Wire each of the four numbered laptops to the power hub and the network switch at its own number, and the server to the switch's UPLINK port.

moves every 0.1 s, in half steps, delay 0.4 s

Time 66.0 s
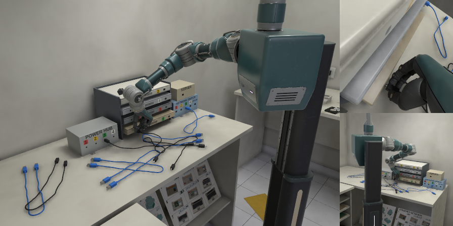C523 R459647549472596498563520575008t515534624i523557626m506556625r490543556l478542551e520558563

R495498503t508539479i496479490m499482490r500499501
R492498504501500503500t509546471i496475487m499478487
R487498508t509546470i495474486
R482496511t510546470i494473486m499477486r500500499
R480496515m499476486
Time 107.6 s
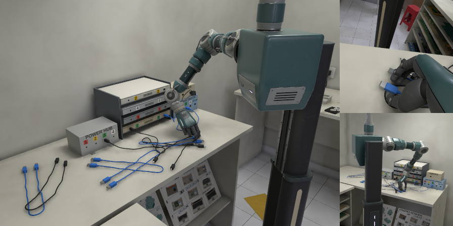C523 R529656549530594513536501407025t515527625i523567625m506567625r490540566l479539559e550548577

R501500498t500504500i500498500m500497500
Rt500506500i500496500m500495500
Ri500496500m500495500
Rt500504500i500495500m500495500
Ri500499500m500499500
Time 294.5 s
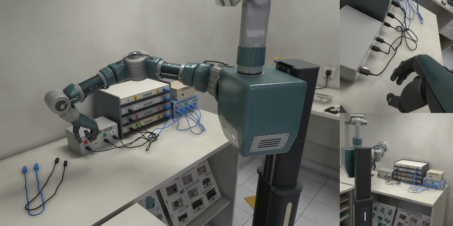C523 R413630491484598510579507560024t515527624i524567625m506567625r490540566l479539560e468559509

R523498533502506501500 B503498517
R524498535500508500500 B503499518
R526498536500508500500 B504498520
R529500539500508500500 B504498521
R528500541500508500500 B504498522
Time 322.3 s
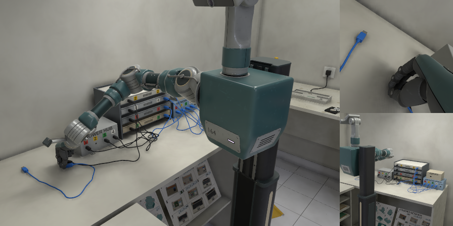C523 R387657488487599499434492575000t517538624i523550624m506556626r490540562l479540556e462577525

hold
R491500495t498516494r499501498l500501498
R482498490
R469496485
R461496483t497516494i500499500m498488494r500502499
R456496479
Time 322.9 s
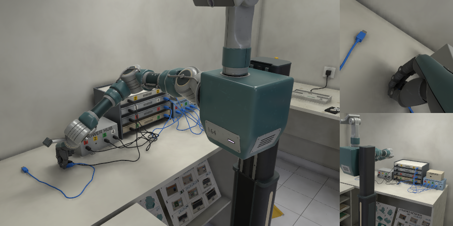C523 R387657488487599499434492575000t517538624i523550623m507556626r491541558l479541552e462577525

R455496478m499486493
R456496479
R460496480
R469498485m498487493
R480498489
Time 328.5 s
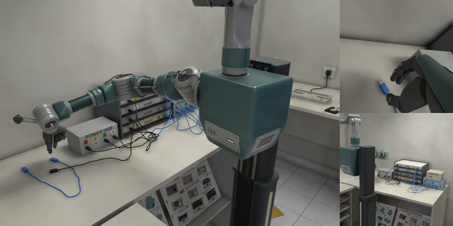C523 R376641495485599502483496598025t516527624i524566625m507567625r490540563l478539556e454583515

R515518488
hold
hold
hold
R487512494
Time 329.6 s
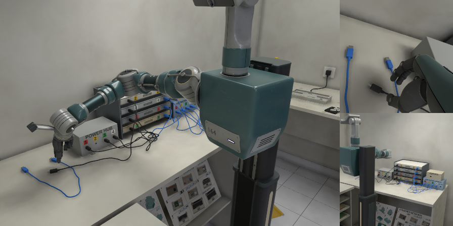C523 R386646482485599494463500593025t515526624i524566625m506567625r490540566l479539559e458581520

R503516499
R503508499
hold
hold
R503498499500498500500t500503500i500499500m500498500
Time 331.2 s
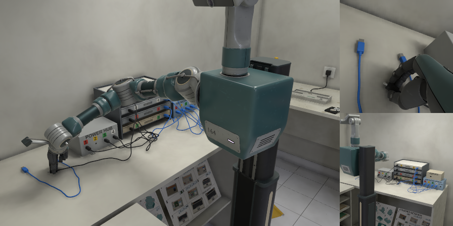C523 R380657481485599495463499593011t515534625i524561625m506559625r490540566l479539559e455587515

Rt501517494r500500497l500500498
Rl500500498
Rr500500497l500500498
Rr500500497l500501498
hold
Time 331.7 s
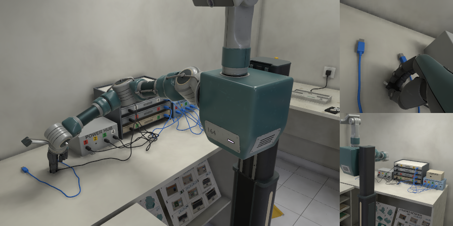C523 R380657481485599495463499593008t516536623i523560625m506559625r490540563l479539556e455587515

Rr500501498l500501498
hold
R503496499t501521492i498490497m500489495l500501498
R504478499500502500500t503532484i497484493m499483491r499501499
R508454501500506500500t503533483i497483493l500501499
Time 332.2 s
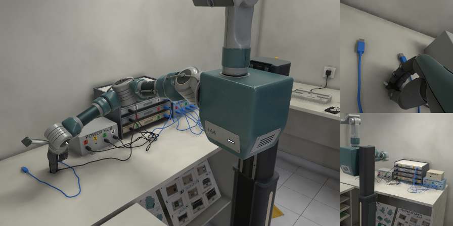C523 R380657481485599495463499593008t515536624i524560625m506558625r490540558l479540553e455587515

R520430504497514501500t502527488i498486495m499485493r499501499
R535418510494526500500t502523491i499488496m501487494r500501499
R551424517492536499500t503524489i499487495
R563438519492542499500t503527488i498487495m500485493r500502499
R573456522492544499500
R578472524492546499500m500485492
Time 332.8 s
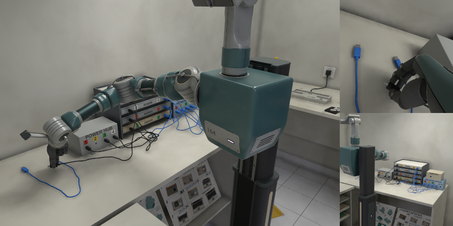C523 R382649481484599495467500595007t514537624i523559625m504558625r490541557l478542551e455584517

R580484527493548502500t503526489
R580494527493550502500
R580504527491550501500t502525489m500486493
R579512529492548504500
R580518531492548504500t502524490i499488496m500487494
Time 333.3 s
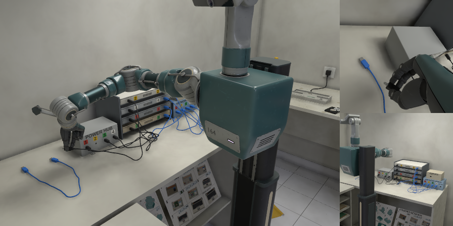C523 R398634486481598493505508600007t515536624i523559625m505558625r490543556l478542551e461575524

R580524533492546504500
R575532534494540504500
R564540534496534505500t501522491i498490496m499487493
R542538531497524503500t501521492i498491496m499488494
R521532524497516501500t501520492
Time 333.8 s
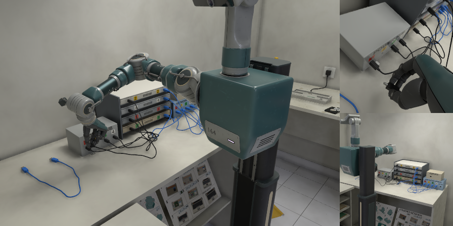C523 R419636494475597496547516587007t515536624i523559625m506558625r490543556l478542551e469564532

R508520513t501516494i498494497m498490495e505506504
Rt501513496i499496499m498492496e503508503
R501498498500500500500t501515495i499495498
Rt501518494i499493498m499490495
Rt502519493i499492497
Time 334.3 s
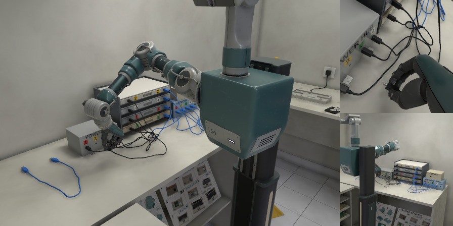C523 R433646503471596500568521570007t514536624i524558625m508558625r490543556l478542551e476555535

Rm500489495
Rt502520492m500489494
Ri498491497m500488494
Rt502521492
hold
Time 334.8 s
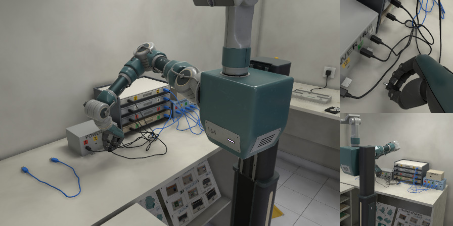C523 R433646503471596500569521569008t514536624i524559625m506558625r490543556l478542551e476556535

hold
hold
hold
R503500497
hold
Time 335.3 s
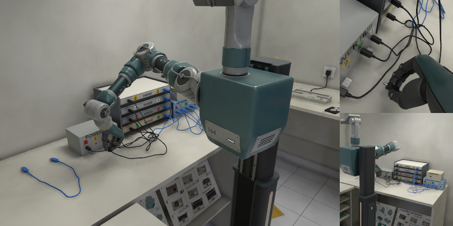C523 R433646503471596500569521569008t515536624i523559625m507558625r490543556l478542551e476556535

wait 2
R489494513500498500500
R473490529500496500500
R460488544500496500500
R454488550500496500500
R456494549500496500500
R466502539502496501500
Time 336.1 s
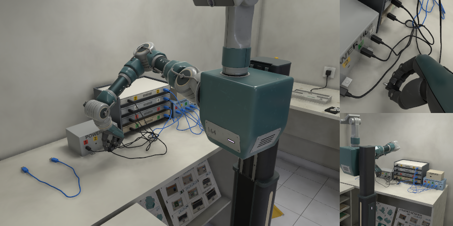C523 R432646504471596500569521570008t515536624i523559625m507558625r490543556l478542551e476556535

R480512523
R493518508
R502520501
R503516499
R502508501
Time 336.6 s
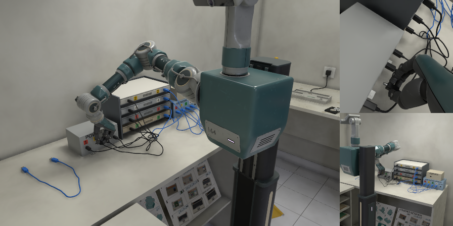C523 R420645516472596499566520572008t515536624i523559625m507558625r490543556l478542551e477555536

R499502502
R497498503
R497498503
R497498503
R497498503
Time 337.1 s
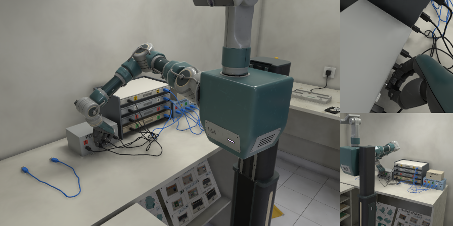C523 R419649517471596499566520573008t515536624i523559625m507558625r490543556l478542551e475557535

R497498503t503522491m498487493
R497498503t504525489i499490496m498485492
R499498504t504528487i498488495m498484491
Rt504529487i498487495m498483491
hold
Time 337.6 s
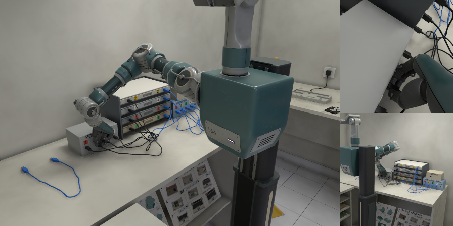C523 R418649518471596499566520573008t515536624i523559625m507558625r490543556l478542551e475557535

Ri498488495
Rt505535482i497485494m497481489
R494498504t507544473i496480491m496476485
R492498506t508545471i496479490m497475484
R492498506t509545471i498477489
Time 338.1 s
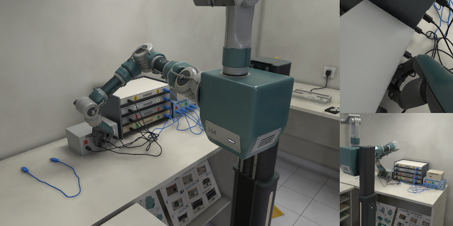C523 R418649519472596499566520573007t515536624i523558625m508557625r490543556l478542551e475557535

R490498509501500503500i500476488
R486498510501500504500i494479490m498474484
R484498509
R486496510i496478489
R484496511t508546470i496477489m498476486
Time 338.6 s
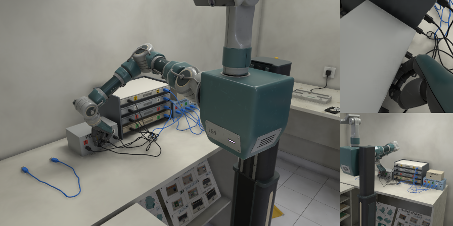C523 R417649519472596499566520573006t514537624i526558625m506558625r490543556l478542551e474557535

R481496513
R481496513
hold
hold
R496500501501498503500
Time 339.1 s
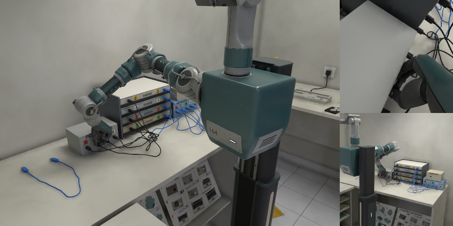C523 R417649519472596499566520572006t515537624i524558625m507558625r490543556l478542551e474558534

R504500493500498500500
R507502492
hold
hold
R503496497 B500500500
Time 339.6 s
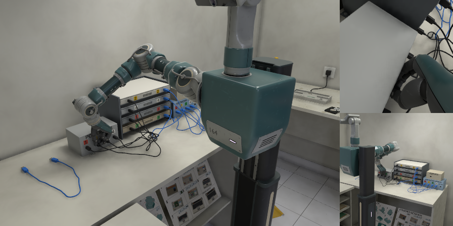C523 R416649520471596499566520573006t514537623i522558625m506558625r490543556l478542551e474558534

R503498497500500500500
hold
hold
Rt506540476i497479490m498479488
Rt502519493i499491497m499491496
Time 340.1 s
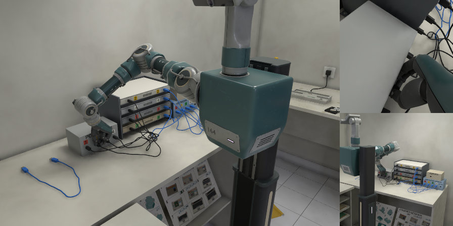C523 R417649519472596499566520573006t515537624i523559625m506558625r490543556l478542551e474557535

R501500496t500499500i500501500m499500500
Rm500501500
Rt500498500i499502500m500501500
Rt500498500i500502500m500501500
Rt500495500i500504500m500504500
Rt500492500i500508500m500507499r500499502l500499501
Rt500494500i500506500m500507499r500498506l501498505
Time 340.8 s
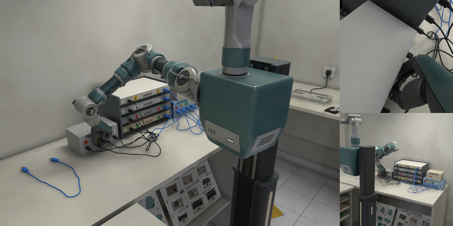C523 R417649519472596499566520573011t515535624i523561625m506560626r490543556l478542551e474557535

Ri501502500m500505500r500498504l500498504
Ri501498500r500498506l501499506
Rm500504501r500499505
Ri500499500r500499505l501500504
Rr500500502l500500502
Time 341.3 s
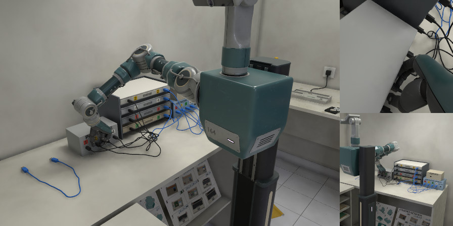C523 R416649519472596499566520573024t515528624i523569625m506565624r490542559l478540554e474558535

R504498499m500504501r500500501
R508482494500498500500r500500501
R513460485
R508434475500496500500m500500501
R501416466503492497500m500498500
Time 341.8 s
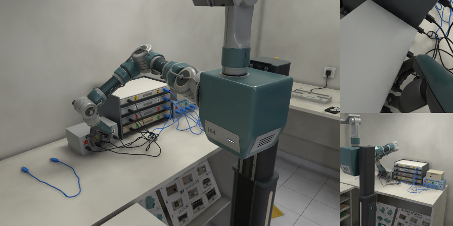C523 R416649519472596499566520573024t515527624i524566625m506566625r490540565l479539559e474558535

R476416458506488494500
R449428451509486492500m500498499
R419456452509484492500
R401482454509484492500
R412504462509486492500e430580439
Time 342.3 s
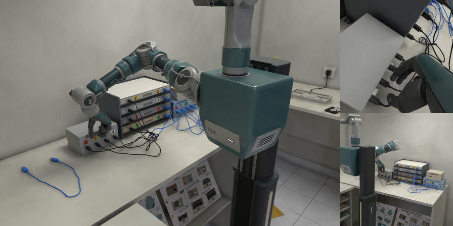C523 R417634513474596499563518576025t515527624i524566625m506568626r490540566l478539559e477554536

R430516470510488495500e442548440
R439518473509488499500e453528446
R445536475507488498500e455524445
R449560476507488498500e458536442
R462566481507492498500e474534453
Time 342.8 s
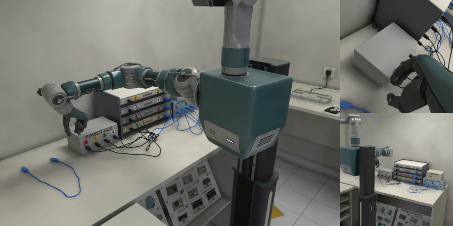C523 R395627502481598504553507585024t515527624i524566625m506567625r490540566l478539559e461573525

R479556487504494499500
R492530493
hold
hold
hold
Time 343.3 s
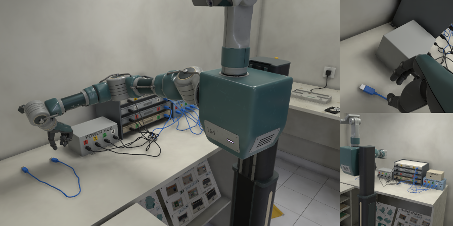C523 R382640497483598508545500589024t515527624i524566625m506567625r490540566l478539559e450581510

R503500499
hold
hold
R504498499
hold
hold
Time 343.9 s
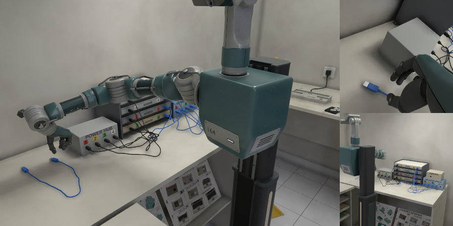C523 R381643496483598508544500590024t515527624i524566625m506567625r490540566l478539559e449583509

R491512508502500501500
R478528516502498501500
R471538518
R472540516500498500500
R482538511
R494534506502498501500
R501526503
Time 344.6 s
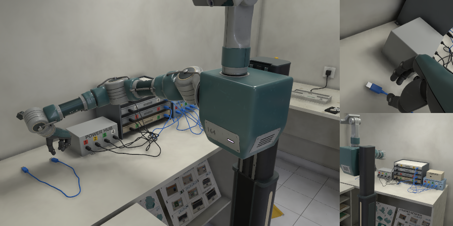C523 R379646498483598509544500590024t515527624i524566625m506567625r490540566l478539559e448584507

R503518499
R503506499499500502500
hold
hold
R503500499m500500501
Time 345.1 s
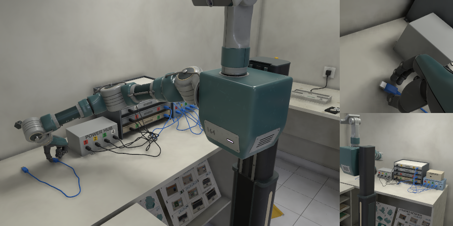C523 R374657501483598509542499591024t515527624i524566625m506567625r490540566l478539559e446589501

R503504499
R503506499
R503498499
hold
Rm500501501
hold
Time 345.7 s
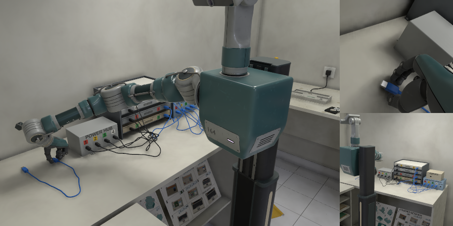C523 R374658501483598509542499591024t515527624i524566625m506566625r490540566l478539559e446589501

hold
hold
R503500497
R503502497m500501500
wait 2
R503502499t500503500i500495500m500496500
hold
Rt500503500i500495500m500496500
Rt500503501i500495500m500496501
Ri500495500m500496501
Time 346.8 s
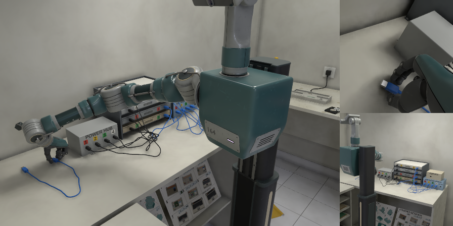C523 R374657501483598509542499591025t515527624i524566625m506567625r490540566l478539559e446589501

Rt500503501i500495500m500496501
Rt500501500i500498500m500495500
R503500497i500500499m500495500
R507478492t500505499i499497499m500499500
R511452485t501518494i498491497m499495497r500500498l501500499
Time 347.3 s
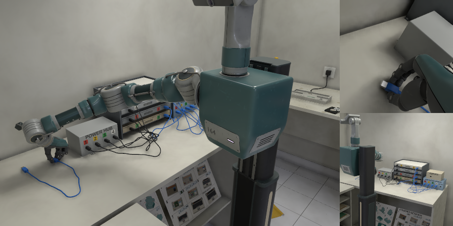C523 R374657501483598509542499591015t515531625i524559626m506561625r490540566l478539559e446589501

R527422469t503531488i497485495m499489494r500500497l501500497
R542408451498498499500t504534485i497483493m499486492
R548414444498494499500t504528488i497485494m499487493r500500497
R546428444500492500500t505531486i497483493m499486492r500500497l500500498e505472516
R545436441500490500500t505534484i496482492m499484492l500500498e497450509
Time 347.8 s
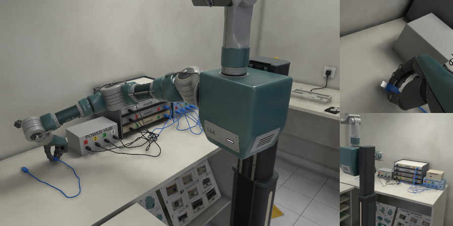C523 R374653499482598509542499591011t515532625i524558626m506559626r490540566l479539559e446587503

R549440436500488500500t505535483i496481491m499483491r500500497l500501498e492432504
R556440434500486500500r500500497l501501498
R562440428501482498500l500501498
R567440419501478498500r500501497l500501498e493418483
R571438414501476498500e491414476
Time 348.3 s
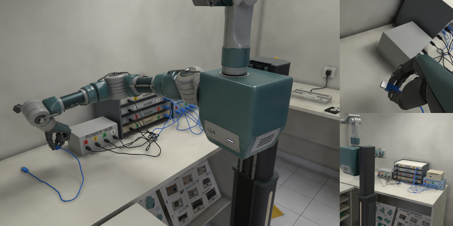C523 R386632485481598507537500593009t515534624i524557626m507558625r490540561l479540555e448577509

R574438411501474498500e491424470
R575440407498472499500t506536483r500501499l500501499e490434461
R576444405498470499500e490438454
R576448405501470498500e489442446
R577448403501468498500r499501499e493430432
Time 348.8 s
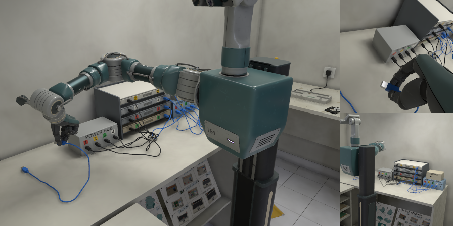C523 R402617464481598504519500598009t514534624i521557625m508558625r490541557l478541552e446557506

R577450401500468500500e504410419
R579452402500468500500e510414421
R581452405499468497500e520420416
R579454404499468497500e522430415
R579456402498470499500e535428408
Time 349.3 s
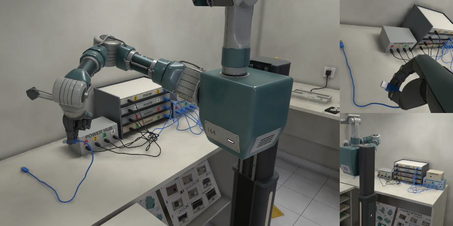C523 R422602439481598498492500600009t514534624i520557625m508558625r490542556l478542551e443539492

R580458400498470499500e539436408
R582458401500470500500e550440409
R582460401501472498500e557446412
R582460401499474497500e554460415
R584462401498476499500e547476417
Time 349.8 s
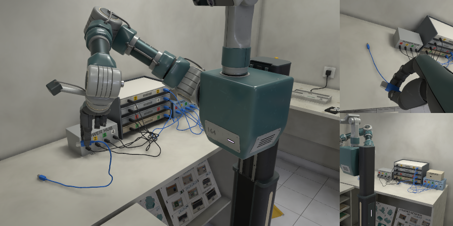C523 R442590413482598493463500593009t514534624i520557625m508558625r490542556l478542551e449517467

R581466405498478499500m497483491r500501500e546488419
R577472408498482499500e548494421
R568476422498486499500e544498431
R555484443500490500500t505534484i500483493e534500448
R535492463500494500500t505531487i500485494m496485492l500500499
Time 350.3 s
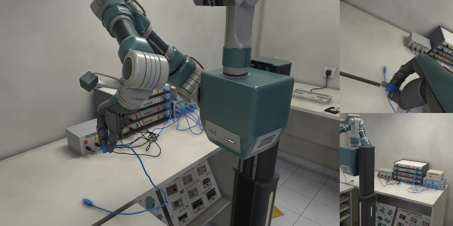C523 R464579386485598489441500581009t514534624i520557625m508558625r490542556l478542551e464504443

R516498484t504526490i500488496m496486493
Ri498490496
Ri498489496m499488494
hold
hold
